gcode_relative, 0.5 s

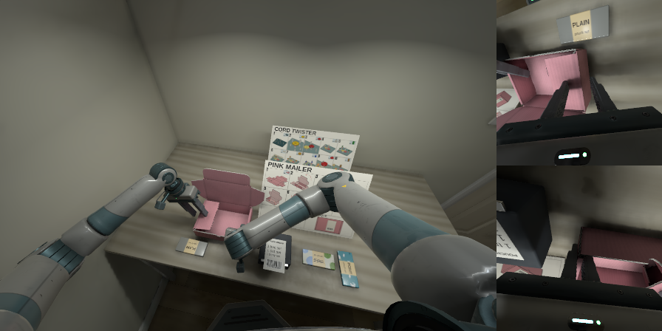R 457 -30 24, 48 -14 -87, 28 96 -1, 9. L 538 174 79, -8 -30 -95, 26 91 -31, 50. Base. Camera 134 -4 805, 68 -6 -73, -9 -100 0

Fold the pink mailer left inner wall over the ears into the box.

T1 G91 G1 X-0.3 Y-0.2 Z0.0 A0.0 B0.1 C0.0 S6.7
T2 G91 G1 X-11.7 Y0.7 Z-25.3 A6.7 B-16.8 C0.6 S49.9
M100 (base) 0.3 -0.4 0.0
